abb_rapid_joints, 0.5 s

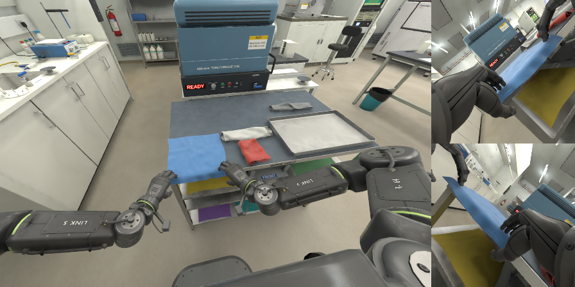R joints 70 58 -119 135 -32 -59 104, 427 -109 -1, 50 23 -83, 76 35 55, 47, tips 12 9 104, 18 70 105, 4 69 105, -11 69 102, -24 72 92. L joints 75 53 -123 135 -30 -64 106, 426 96 -2, 50 -22 -84, -76 34 -55, 47, tips 12 -10 105, 18 -70 105, 3 -69 105, -11 -69 102, -23 -72 91. Torso joints 614. Base. Camera 132 -15 505, 68 -13 -72, -19 -98 0
T_ROB_R: MoveAbsJ [70.5,58.1,-118.7,135.0,-31.6,-59.1,104.3], vmax, fine, tool0;
T_ROB_R: g_MoveTo 47.4;
T_ROB_R: Set_thumb [12.3,9.4,104.3];
T_ROB_R: Set_index [17.6,69.6,105.2];
T_ROB_R: Set_middle [3.6,69.2,105.1];
T_ROB_R: Set_ring [-10.6,69.5,101.8];
T_ROB_R: Set_little [-23.7,71.9,91.9];
T_ROB_L: MoveAbsJ [74.6,53.3,-123.2,135.0,-29.9,-64.1,106.5], vmax, fine, tool0;
T_ROB_L: g_MoveTo 47.3;
T_ROB_L: Set_thumb [12.3,-9.6,104.6];
T_ROB_L: Set_index [17.9,-69.6,105.4];
T_ROB_L: Set_middle [3.0,-69.2,105.4];
T_ROB_L: Set_ring [-10.7,-69.5,102.4];
T_ROB_L: Set_little [-23.1,-71.8,91.5];
Set_torso [614.0];
Set_base [0.0,0.0,0.0];

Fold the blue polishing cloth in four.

T_ROB_R: MoveAbsJ [66.6,57.7,-119.7,132.3,-44.7,-60.7,110.7], vmax, fine, tool0;
T_ROB_R: Set_thumb [12.5,9.9,104.3];
T_ROB_R: Set_index [17.6,69.7,105.2];
T_ROB_R: Set_middle [3.7,68.5,105.0];
T_ROB_R: Set_ring [-10.5,69.6,101.8];
T_ROB_R: Set_little [-23.6,71.9,91.9];
T_ROB_L: MoveAbsJ [68.4,53.8,-121.7,132.0,-42.3,-64.7,110.5], vmax, fine, tool0;
T_ROB_L: g_MoveTo 47.4;
T_ROB_L: Set_thumb [12.4,-9.5,104.5];
T_ROB_L: Set_index [17.8,-69.8,105.4];
T_ROB_L: Set_middle [3.0,-69.3,105.5];
T_ROB_L: Set_ring [-10.7,-69.2,102.4];
T_ROB_L: Set_little [-23.3,-71.0,91.5];
Set_base [0.1,-0.1,0.0];
